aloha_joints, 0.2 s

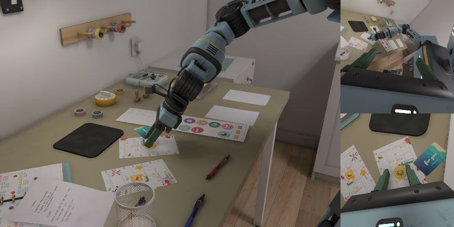R joints 69 60 -86 98 27 -52 -98, 517 -395 28, 53 -17 -83, -31 -95 -1, 44. L joints 95 35 -31 105 -56 86 6, 387 92 581, -18 -87 -45, -91 -2 41, 110. Torso joints 470. Camera 718 470 527, -27 -87 -42, -95 30 0
[1.659, 0.606, -0.535, 1.831, -0.975, 1.498, 0.100, 1.00, 1.197, 1.043, -1.493, 1.702, 0.475, -0.910, -1.713, 0.40, 0.470]

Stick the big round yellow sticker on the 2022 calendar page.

[1.660, 0.606, -0.535, 1.831, -0.975, 1.498, 0.100, 1.00, 1.189, 1.057, -1.493, 1.720, 0.465, -0.911, -1.703, 0.33, 0.470]
